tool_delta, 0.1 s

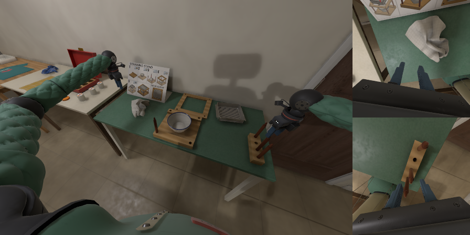R 489 481 358, 0 100 0, 97 0 25, 45. L -438 480 811, 0 100 0, 72 0 -69, 35. Base. Camera 682, 0 71 70, 100 0 0

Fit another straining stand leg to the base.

R500500528 L500500500 B500500500
